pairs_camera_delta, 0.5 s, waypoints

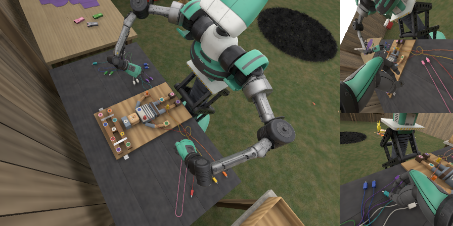R -210 -284 1129, 5 0 100, 94 32 -5, 9, tips 21 30 125, 21 64 125, 5 44 116, -9 32 67, -20 35 61. L 50 177 718, -32 44 84, 4 89 -46, 9, tips 21 -30 124, 21 -63 125, 5 -44 116, -9 -33 67, -20 -34 60. Base. Camera 928, 12 -46 -88

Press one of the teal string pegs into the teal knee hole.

R: position x=-6 y=+14 z=+6 rotation rx=+8.2 ry=+2.6 rz=-0.2 grip=+1 thumb thumb_x=+0 thumb_y=+0 thumb_z=+0 index index_x=+0 index_y=+0 index_z=+0 middle middle_x=+0 middle_y=+0 middle_z=+0 ring ring_x=+0 ring_y=+0 ring_z=+0 little little_x=+1 little_y=+0 little_z=+1 | L: position x=+1 y=-1 z=+0 rotation rx=+0.0 ry=-0.1 rz=+0.0 grip=+1 thumb thumb_x=+0 thumb_y=+0 thumb_z=+0 index index_x=+0 index_y=+0 index_z=+0 middle middle_x=+0 middle_y=+0 middle_z=+0 ring ring_x=+0 ring_y=+0 ring_z=+1 little little_x=+1 little_y=+0 little_z=+0 | base forward=+0 left=+0 turn_left=+0.0
